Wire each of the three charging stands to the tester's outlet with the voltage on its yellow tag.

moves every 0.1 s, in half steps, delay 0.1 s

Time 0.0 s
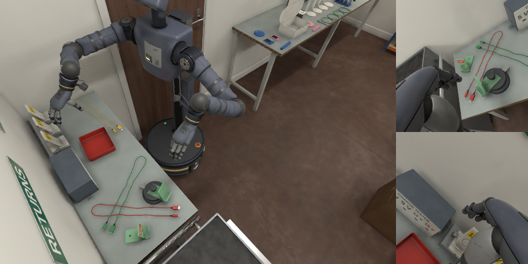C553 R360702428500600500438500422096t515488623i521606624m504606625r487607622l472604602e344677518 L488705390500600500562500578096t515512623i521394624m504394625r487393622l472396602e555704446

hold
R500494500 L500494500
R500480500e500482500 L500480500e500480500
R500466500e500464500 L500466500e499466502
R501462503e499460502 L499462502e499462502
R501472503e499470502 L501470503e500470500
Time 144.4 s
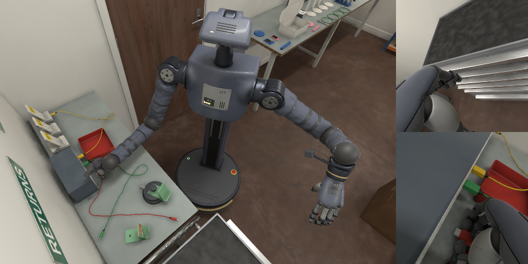C553 R379778393483597483432500573015t517526606i517568608m506543573r490541563l479540558e448739451 L609696323500600500532500595096t515512623i521394624m504394625r487393622l472396602e653696399

R512504510500496500500t500499501i500501500r500500502
R507508507500496500500t500502499i500499499
R504508505r500499501
Ri500499500
Rt499502500
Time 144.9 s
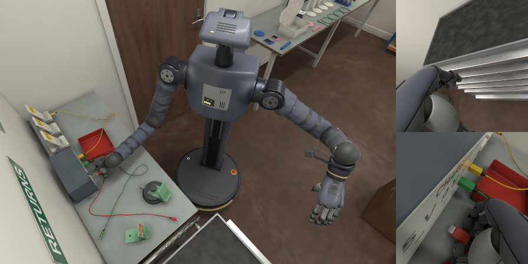C553 R381778394483597483430500571016t518525606i517568607m506543574r490540566l478539559e449740453 L609696323500600500532500595096t515512623i521394624m504394625r487393622l472396602e653696399

R500506500
R500506500500502500500
R506506499500516500500i500499501e500498486
R510506499500528500500
R508506498501520498500t499501501
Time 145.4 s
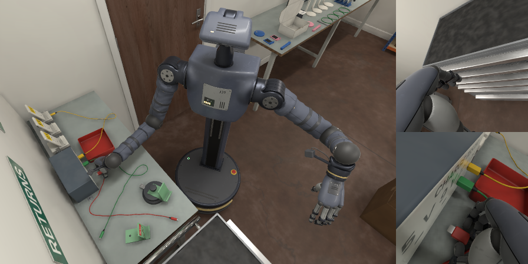C553 R382778394481597484438500578013t517527606i517567607m506543574r490540566l478539559e449739450 L609696323500600500532500595096t515512623i521394624m504394625r487393622l472396602e653696399

R506506499501508498500
hold
Rt499498501
hold
Rt499497501i500501500
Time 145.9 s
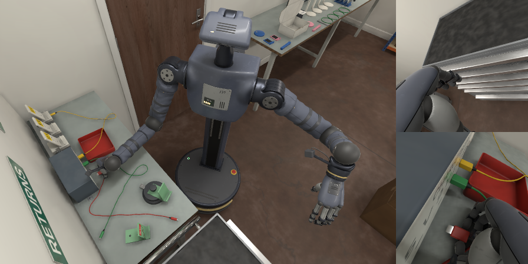C553 R382778394481597485440500580012t517528606i517567608m506543574r490540566l478539559e449739449 L609696323500600500532500595096t515512623i521394624m504394625r487393622l472396602e653696399

R500502500
R500498500
R500492500t499497501
R501486498
R502476497t500499500
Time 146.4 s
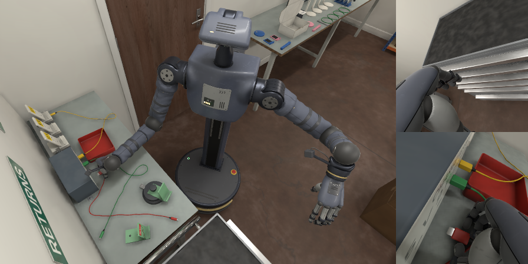C553 R382776394481597485440500580015t516525607i517568608m506543574r490540566l478539559e449739449 L609696323500600500532500595096t515512623i521394624m504394625r487393622l472396602e653696399

R505470492500498500500t501501499
R510468480500494500500
R516468467500492500500
R516476463500492500500
R512484463500492500500
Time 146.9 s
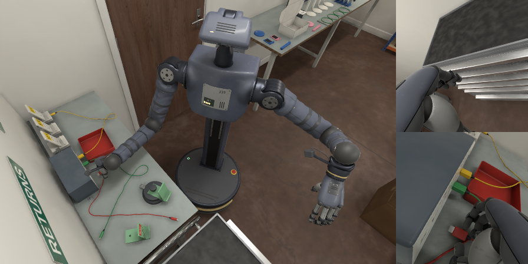C553 R385769388482597484436500577014t517526606i517568608m506543574r490540566l478539559e449738445 L609696323500600500532500595096t515512623i521394624m504394625r487393622l472396602e653696399

R502490471
R496492481500498500500
R496496491
R498498496
hold
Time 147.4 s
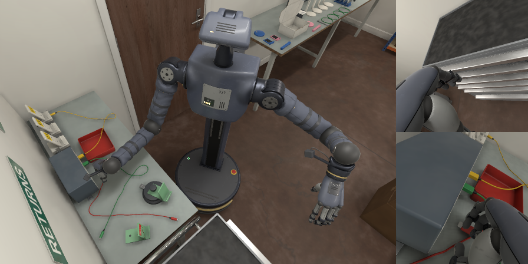C553 R385767383482597484435500576014t517526606i517568608m506543574r490540566l478539559e448737441 L609696323500600500532500595096t515512623i521394624m504394625r487393622l472396602e653696399

hold
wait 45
R496502514500504500500t499498500i499502500
R493506529500508500500
R491510540500510500500
R488514542500510500500t500499500i500501500
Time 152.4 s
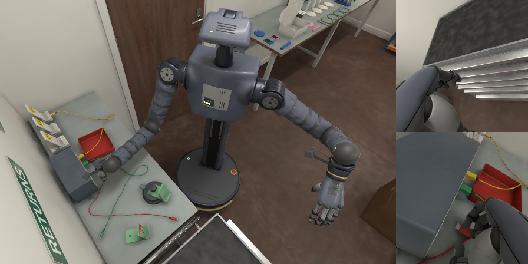C553 R385768387482597485438500578017t517525606i517569608m506543574r490540566l478539559e449738444 L609696323500600500532500595096t515512623i521394624m504394625r487393622l472396602e653696399

R489522536500508500500
R492524523e497504519
R494524513500502500500
R496520507
hold
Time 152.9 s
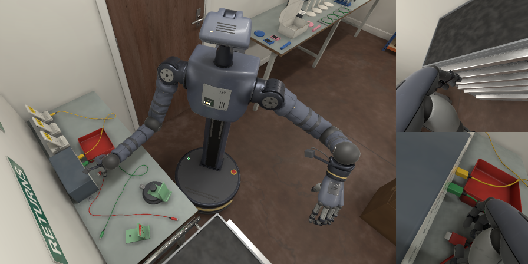C553 R382774394481597486442500581018t517524606i517570608m506543574r490540566l478539559e449739448 L609696323500600500532500595096t515512623i521394624m504394625r487393622l472396602e653696399

hold
hold
R503502499503500502500t500502500i500498499
R506504499507498504500t501508498i501492497m500500498r500501498l501500499
R507504500507496504500t500503499i500497499m500501500r500501500l501500500
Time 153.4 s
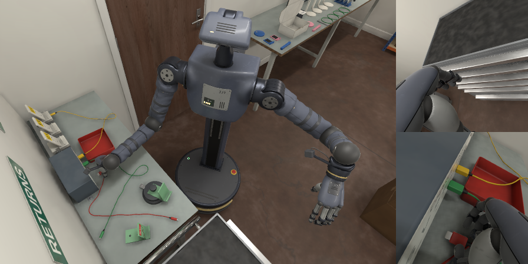C553 R382775395480597487441499581016t517525606i517569607m506543574r490540566l478539559e449739448 L609696323500600500532500595096t515512623i521394624m504394625r487393622l472396602e653696399

R506504502504498505500t501509497i501492497m500500498r500500498l500500498
R504508500502498504500t500499501i500499501m500500501r500500501l500499500
R503512499t501504499i501494498m500500499r500500498l500500499
R500508500502500501500t500495502i499505502m500500502r500500502l500500501
Rt499495503i499505502
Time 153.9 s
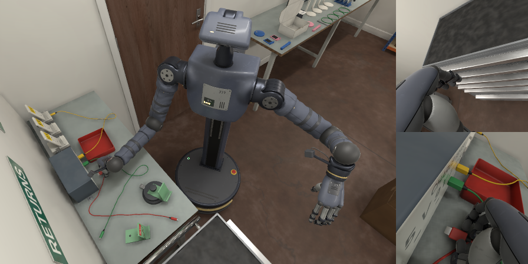C553 R384776395477597490440494580007t518531604i518563606m506543573r490540564l479539558e450739449 L609696323500600500532500595096t515512623i521394624m504394625r487393622l472396602e653696399

Rt499494503i499506502
Ri500502501
Rt500499500
Rt500501500i500499500
hold
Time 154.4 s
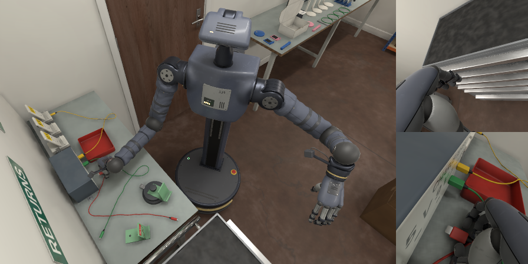C553 R383777395477597490440494580015t517526607i517568608m506543574r490540566l478539559e450739449 L609696323500600500532500595096t515512623i521394624m504394625r487393622l472396602e653696399

hold
hold
Rt501505500i501495500
hold
R502498501i500495500
Ri500495500
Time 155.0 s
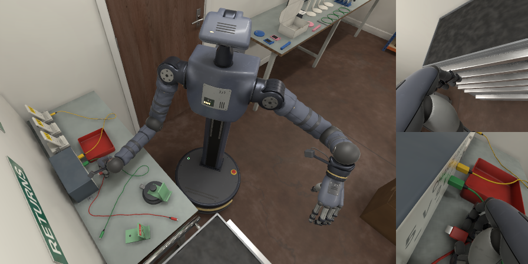C553 R383777395477597490440494580008t518531607i518563608m506543574r490540566l478539559e450739449 L609696323500600500532500595096t515512623i521394624m504394625r487393622l472396602e653696399

Ri500495500
Rt499499499i500498499r500500499
Rt500501498i501497498m500500497r500500497l501500498
Rt500502498
Rt501505498i501496498m500500497r500500497l501500497
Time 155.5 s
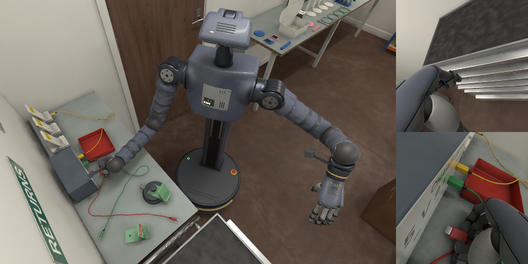C553 R384776395477597490440494580007t518530606i518561608m506543573r490540565l479539558e450740449 L609696323500600500532500595096t515512623i521394624m504394625r487393622l472396602e653696399

Rt500504499m500500497r500500497
Rm500500497r500500497l500500498
Rm500500497r500500497l500500498
Ri501495498m500500497r500500497l500501498
hold
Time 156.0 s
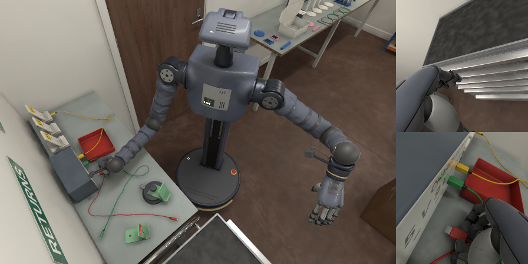C553 R384776395477597490440494580005t518532606i518561608m506543568r490540560l479540555e450740449 L609696323500600500532500595096t515512623i521394624m504394625r487393622l472396602e653696399

Rm500500497r500501498l500501498
R495500497
R488500492
R485500490m500501499r500501499
R485502490
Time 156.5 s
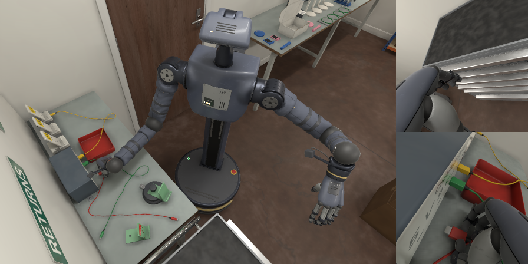C553 R382776394477597490440494580005t518532606i519561609m506543565r490541558l478541552e449739447 L609696323500600500532500595096t515512623i521394624m504394625r487393622l472396602e653696399

R487500491
hold
hold
hold
hold
hold
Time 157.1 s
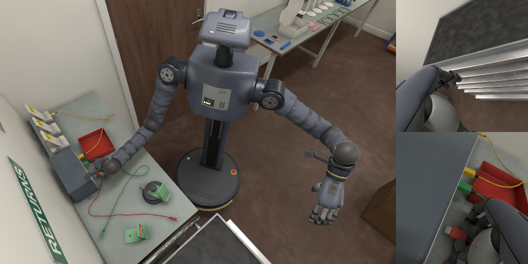C553 R380776392477597490440494580006t518532606i519561609m506544564r490542557l478541552e448738446 L609696323500600500532500595096t515512623i521394624m504394625r487393622l472396602e653696399

R500502500
hold
hold
R500504500498498496500t500501500i500496498
R500506500494498494500i500499499
R502508501493498496500t500499500i500501500
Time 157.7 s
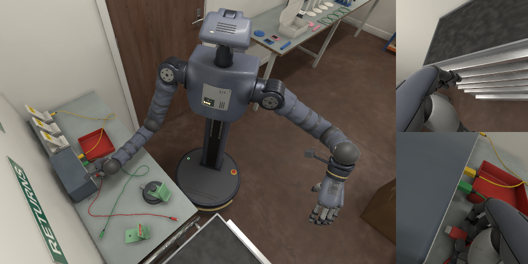C553 R380777392478597489439496579006t518532606i518561608m506544564r490542557l478541552e448738446 L609696323500600500532500595096t515512623i521394624m504394625r487393622l472396602e653696399

R502508501495496497500t500498500i500502500
R499506502498498496500
hold
hold
Rt499504501i500495500m500499510r500499509l500498507
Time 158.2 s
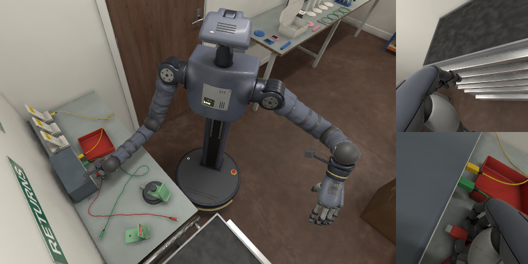C553 R380778392481597485438500579008t518530606i518563608m506544564r490542557l478541552e448739447 L609696323500600500532500595096t515512623i521394624m504394625r487393622l472396602e653696399

R500502500
Rt500501500i500499499
R500504500t501512494i502488493m500501501r500500501l501500501
Rt503524485i505478484m500500497r500500497l501501498
Rt504531478i507471477
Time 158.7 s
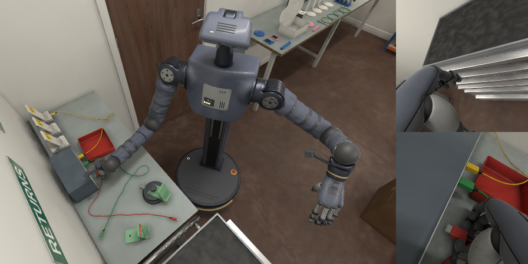C553 R380778392481597485438500579005t518532606i518561608m506544573r490540566l479539559e448739447 L609696323500600500532500595096t515512623i521394624m504394625r487393622l472396602e653696399

Rm500500497r500500497l501500497
Rm500500497r500500497l501500498
Ri507471477m500500497l500500498
Rm500500497r499500497l500500498
Rt504528479i507471478m500500497l500500498
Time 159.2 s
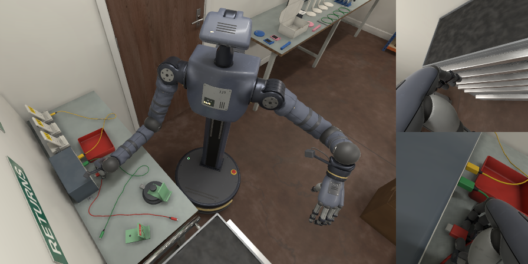C553 R380778392481597485438500579004t518534606i518562608m506543568r491540561l479539555e448739447 L609696323500600500532500595096t515512623i521394624m504394625r487393622l472396602e653696399

R500502500t503528480m500500497r500500497l500501498
R502490501t503527480i507472479m500500497r500501497l500501498
R507478497500498500500m500501498l500501498
R513464487500494500500t502527481i506473480m500501498
R519458477500492500500t502526481m500501499r500501499l500501499
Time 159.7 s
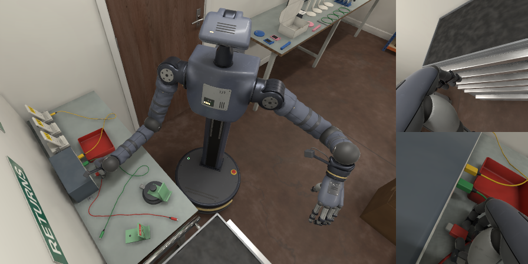C553 R381775392481597485437500578004t519534607i518562609m506544564r490541557l478541552e448739447 L609696323500600500532500595096t515512623i521394624m504394625r487393622l472396602e653696399

R521464471500490500500
R519474467501490498500
R511482471501494498500t502525482i505474481r499501499
R502488478500496500500e491492487
R500496488r500501499
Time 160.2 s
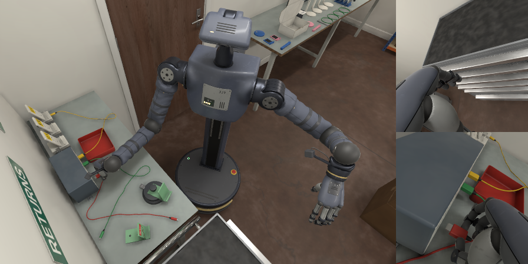C553 R386767384483597484432500573004t519534607i518562609m506545563r490542556l478541551e448737443 L609696323500600500532500595096t515512623i521394624m504394625r487393622l472396602e653696399

Rt502525483
hold
hold
R499500497
R498500496501502498500
R496498495
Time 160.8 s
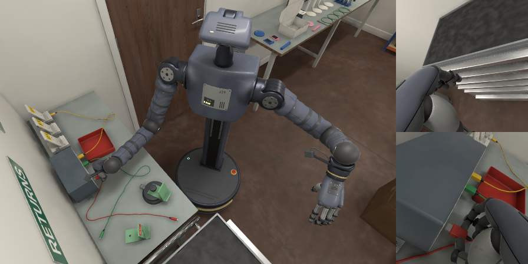C553 R385767383483597485432500573004t519534607i519562609m506545563r490543556l478541551e447737442 L609696323500600500532500595096t515512623i521394624m504394625r487393622l472396602e653696399

R493500496
R495500497
R495500497
R493498496502502501500
R493498496
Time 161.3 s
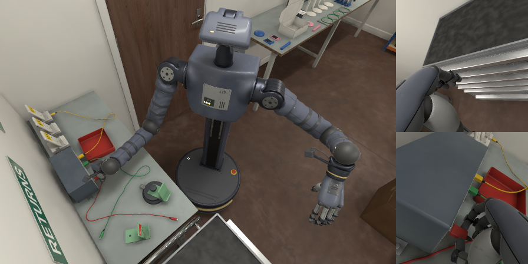C553 R384767382483598486433499574004t518534607i518562609m506545563r490543556l478541551e447736440 L609696323500600500532500595096t515512623i521394624m504394625r487393622l472396602e653696399

R493500496502502501500
R492500495501502503500
R494498494501502503500
R496498495
hold
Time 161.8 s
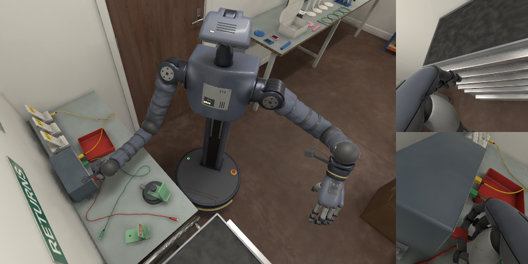C553 R383767382482597487434498575004t516534606i519562609m506545563r490543556l478541551e446735439 L609696323500600500532500595096t515512623i521394624m504394625r487393622l472396602e653696399

hold
R497500493500500500500
R498500492500502500500
Rt506524484i505474481
R496498491502500501500
R496498488502500501500
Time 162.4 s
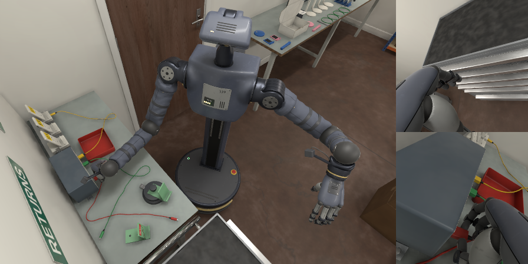C553 R384767382481598488435497576004t516534606i518562609m506545563r490543556l478541551e446735438 L609696323500600500532500595096t515512623i521394624m504394625r487393622l472396602e653696399

hold
R495500490499500502500
hold
hold
hold
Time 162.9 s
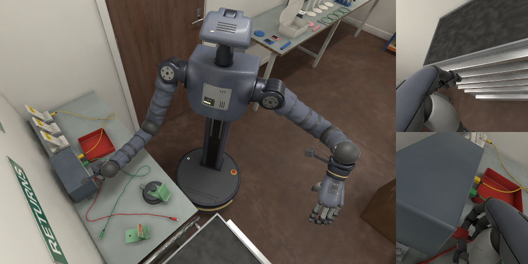C553 R384767381481597488436496576004t516534606i518562609m506545563r490543556l478541551e447735438 L609696324500600500532500595096t515512623i521394624m504394625r487393622l472396602e653696399

R495498490
R496498488
R496498488498498499500t507524484i506474481
R496496488
hold
R493498488
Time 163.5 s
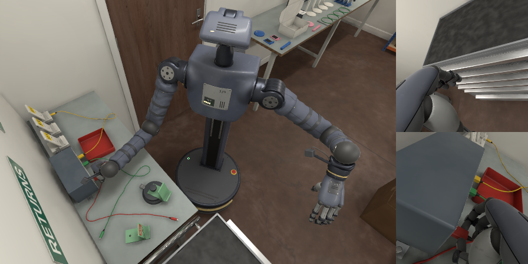C553 R384766381481597488435497576004t519534606i518562609m506545563r490543556l478541551e447735437 L609696324500600500532500595096t515512623i521394624m504394625r487393622l472396602e653696399

hold
hold
R493502496
hold
R490502496502500501500
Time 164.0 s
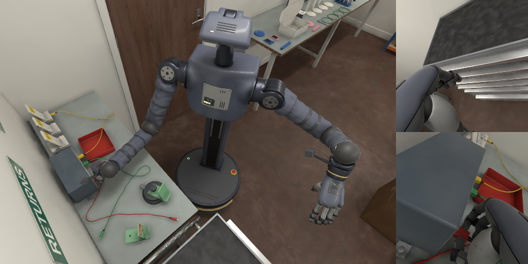C553 R384766380481597488435497576004t520534606i518562609m506545563r490543556l478541551e446735437 L609696324500600500532500595096t515512623i521394624m504394625r487393622l472396602e653696399

R489502495
R489502495502502501500
R488500492
R490500494502500501500
hold
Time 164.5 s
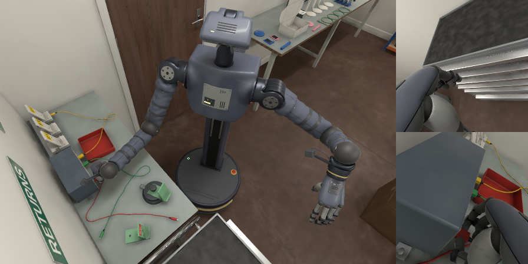C553 R383766380481598489436496577004t520534607i518562609m506545563r490543556l478541551e446734436 L609696323500600500532500595096t515512623i521394624m504394625r487393622l472396602e653696399

hold
R495500497t501513493i503486492
R498500499t500501500i500499500
Rt500498500i500501500
Rt500497500i499503500
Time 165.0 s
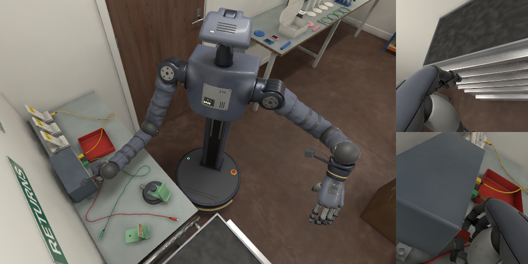C553 R383766380480597489436495577007t520532607i518563609m506545563r490543556l478541551e446734436 L609696323500600500532500595096t515512623i521394624m504394625r487393622l472396602e653696399

R500502500498500499500t500497500i499503500
R502502504496498500500i500502500
R503504507496498500500m500499503r500499502l500499501
R502504508497498498500t499499500i500500499m500500506r500497503l501497503
R501504506497498498500m500500506r500498506l501498505
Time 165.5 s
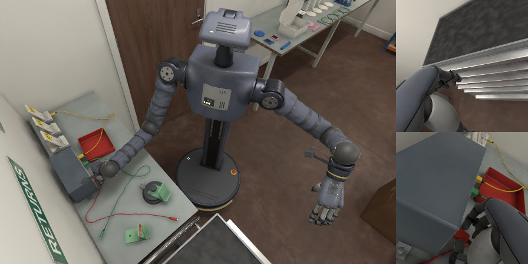C553 R384767381481597486435498576010t520530607i517565609m506544566r490541557l478540552e447735438 L609696323500600500532500595096t515512623i521394624m504394625r487393622l472396602e653696399

R501502506496500500500m500500505
Rl500500503
Rr500500502
hold
hold
R500506500494502506500
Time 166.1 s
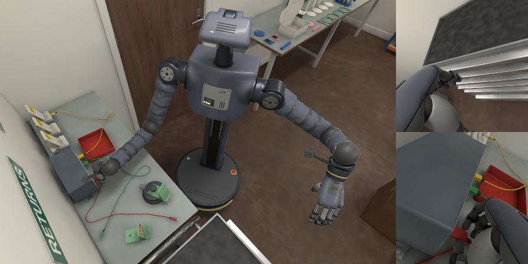C553 R384767382481597484435500576010t519529607i517565608m506544571r490540563l478539557e448736440 L609696323500600500532500595096t515512623i521394624m504394625r487393622l472396602e653696399

R503508499490506512500
R504506500492506509500
hold
Rt499500500m500500502r500500501l500500501
Rm500500503r500500502l501500502
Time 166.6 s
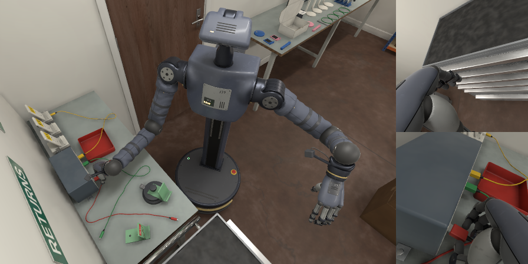C553 R384769381475595480437500578010t519529607i517565608m506544571r490540563l478539557e450737441 L609696323500600500532500595096t515512623i521394624m504394625r487393622l472396602e653696399

Rt499504499i501495499m500500503r500500503l501500503
Rt500505499i501494499
Rt500504500l500500501
Rt500503498i501495498
Rt501516491i503484490m500500498r500500498l500500498
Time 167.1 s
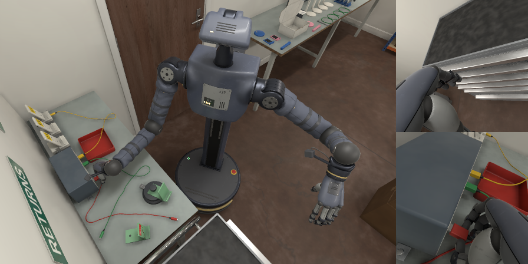C553 R384769381475595480437500578006t518532607i518562608m506544574r490540566l479539560e450737441 L609696323500600500532500595096t515512623i521394624m504394625r487393622l472396602e653696399

Rt503526482i505476481m500500497r500500497l501500497
Rt504528481i505474479m500500497
Rt505527482i504472479m500500497r500500497l501501497
Rm500500497r500500497
Rt506526483m500500497l500500498
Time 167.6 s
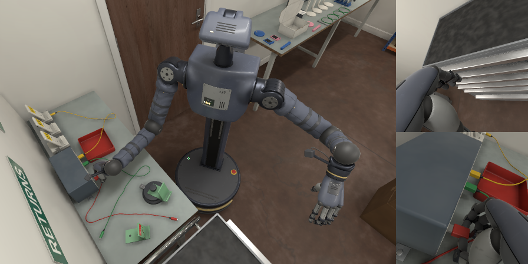C553 R384769381476595480437500578001t516536604i519561607m507544570r490540562l479539556e450737441 L609696323500600500532500595096t515512623i521394624m504394625r487393622l472396602e653696399

Ri506471478m500500497r500500497l500500498
R496498500504498498500
R496496500506496494500m500500497r500501497l500501498
R495494497507496493500
R493494496509498494500
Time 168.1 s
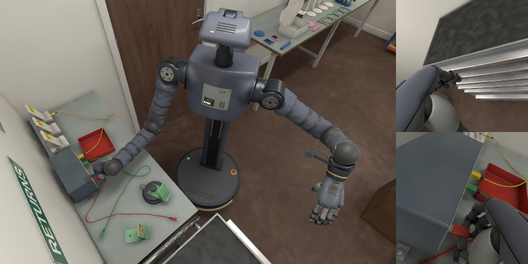C553 R384768382479596483436500577001t516536604i518562607m507544565r491541558l479540553e448737440 L609696323500600500532500595096t515512623i521394624m504394625r487393622l472396602e653696399

R492496495507500497500t506525483i507471477m500501498r499501498l500501498
R492498495504502500500
hold
hold
R494498494500502500500r500502499l500501500
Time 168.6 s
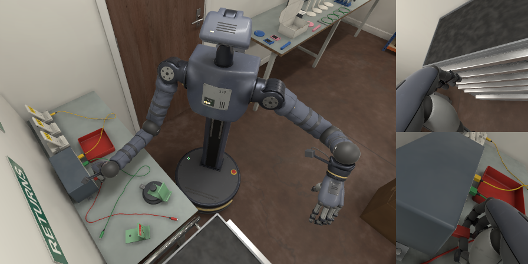C553 R384768381480597487436497577002t516537604i518562607m507545563r490542556l478541551e447736438 L609696323500600500532500595096t515512623i521394624m504394625r487393622l472396602e653696399

R495500492
R496500491501502503500
R496500491502502504500
hold
R494500491
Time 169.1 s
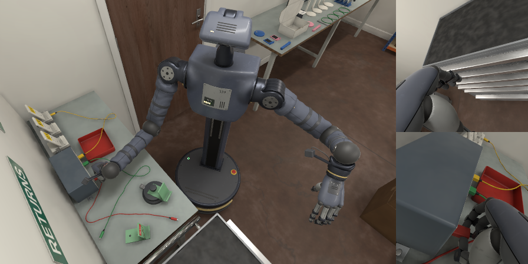C553 R384768381478597488438495578002t516537604i518562607m507545563r490543555l478542551e448735437 L609696324500600500532500595096t515512623i521394624m504394625r487393622l472396602e653696399

hold
hold
Rt507524485
R495500490500500500500
R496500488
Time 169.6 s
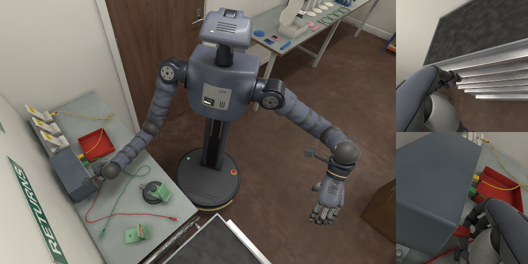C553 R384768381478597489438495579002t516537604i518562607m507545563r490543555l478542551e448735437 L609696324500600500532500595096t515512623i521394624m504394625r487393622l472396602e653696399

R496498488500500500500
hold
hold
R496502488
hold
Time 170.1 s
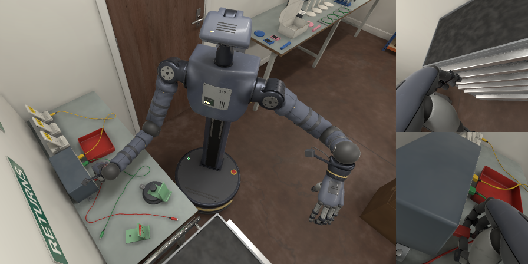C553 R384768381478597489439495579002t516537604i518562607m507545563r490543555l478542551e448735436 L609696324500600500532500595096t515512623i521394624m504394625r487393622l472396602e653696399

R497502486
R495500485502500501500
R493500488
R491498492500498500500
R489498491t507523486i508470475
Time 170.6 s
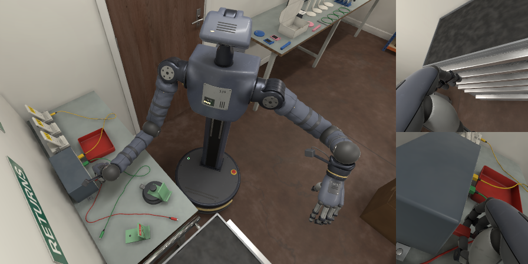C553 R384768381477597490439494579001t516538604i518563608m507545563r490543555l478542551e448735436 L609696324500600500532500595096t515512623i521394624m504394625r487393622l472396602e653696399

hold
hold
hold
R493496493498496499500
R492496497497494498500
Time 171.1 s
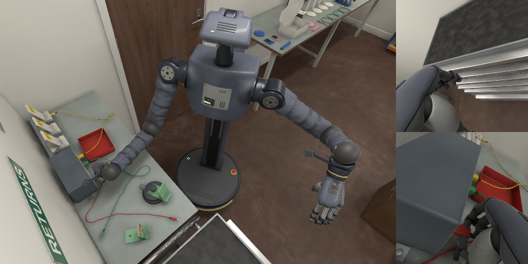C553 R384768381478597488438495578002t517537604i518562607m507545563r490543555l478542551e448735436 L609696324500600500532500595096t515512623i521394624m504394625r487393622l472396602e653696399

R493498500496492495500
R494498501496494495500i508471478
R496496500
hold
hold
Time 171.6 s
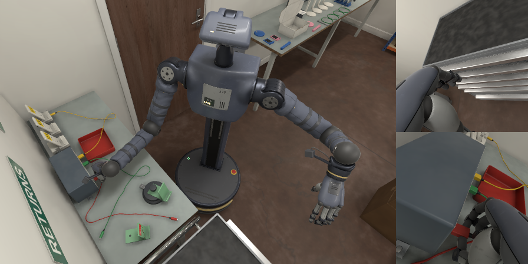C553 R384768381481597486435498576002t518536604i518562606m507545563r490543555l478542551e448736439 L609696323500600500532500595096t515512623i521394624m504394625r487393622l472396602e653696399

R495500497 L498500499
R492502497
R492502497
hold
R492498497
